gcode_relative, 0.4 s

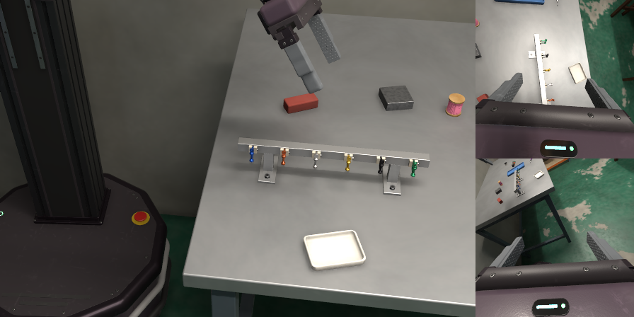R 432 -80 179, 9 85 -52, 92 -27 -28, 110. L 304 578 210, 34 49 -80, 93 -29 21, 110. Camera 1098 487 754, -74 -3 -67, -4 100 0

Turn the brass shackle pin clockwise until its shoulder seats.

T1 G91 G1 X0.1 Y-0.4 Z-0.1
T2 G91 G1 X-0.7 Y-2.4 Z2.1 A1.6 B-0.5 C0.0 S110.0
